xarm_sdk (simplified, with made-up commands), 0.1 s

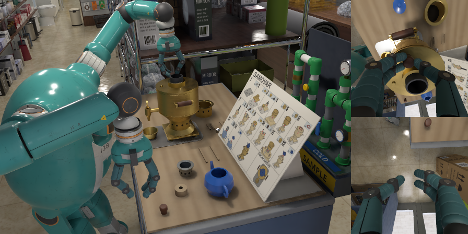R 360 -383 213, 0 0 -100, 93 36 0, 18, tips 0 -18 146, 12 17 147, -12 17 147. L 353 282 260, 7 -1 -100, 100 4 7, 13, tips 0 16 146, 12 -13 146, -12 -16 147. Base. Camera 564 -986 727, -15 87 -46, 99 13 -7
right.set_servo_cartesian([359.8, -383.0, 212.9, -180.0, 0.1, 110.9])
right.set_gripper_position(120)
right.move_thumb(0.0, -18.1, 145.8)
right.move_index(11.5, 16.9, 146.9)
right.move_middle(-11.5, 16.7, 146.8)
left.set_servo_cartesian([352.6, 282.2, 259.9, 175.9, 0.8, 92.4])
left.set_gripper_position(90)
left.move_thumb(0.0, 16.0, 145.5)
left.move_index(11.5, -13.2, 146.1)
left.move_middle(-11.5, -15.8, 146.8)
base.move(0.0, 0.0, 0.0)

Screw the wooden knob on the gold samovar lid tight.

right.set_servo_cartesian([359.4, -383.3, 212.9, -180.0, 0.1, 110.9])
right.set_gripper_position(118)
right.move_index(11.5, 17.0, 147.0)
right.move_middle(-11.5, 16.6, 146.9)
left.set_servo_cartesian([352.2, 280.9, 259.9, 175.8, 0.8, 64.9])
left.set_gripper_position(0)
left.move_thumb(0.0, 2.0, 139.5)
left.move_index(11.5, -4.2, 143.1)
left.move_middle(-11.5, -3.8, 142.8)
